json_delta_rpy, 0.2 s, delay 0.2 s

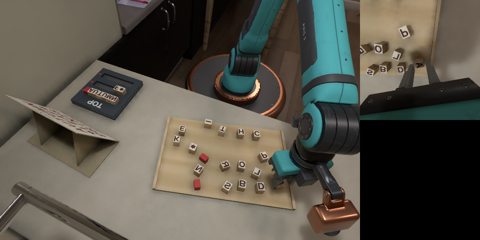R 779 37 827, 0 0 -100, -27 96 0, 30. Camera 1045 -190 1363, -61 -8 -79, -15 99 2

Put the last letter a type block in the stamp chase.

{"arm": {"position": {"x": 0.3, "y": 0.0, "z": -1.4}, "grip": 0.00}}
